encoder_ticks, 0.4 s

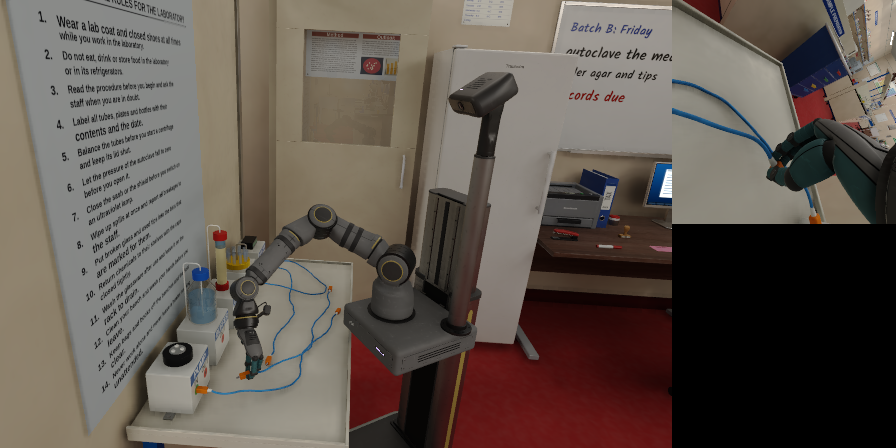R joints -130 -63 -121 90 -21 47 -94, 525 20 62, 19 -6 -98, -3 100 -6, 7, tips 13 27 105, 20 45 105, 6 48 106. Torso joints 518. Base. Camera 804 912 813, -47 -82 -34, -87 48 5
574,1330,674,3074,1806,2578,982,7,13,27,105,20,45,105,6,48,106,518,0,0,2048

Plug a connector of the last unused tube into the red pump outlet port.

493,1372,568,3016,1807,2445,1229,0,15,49,97,18,34,101,5,37,101,518,0,0,2048
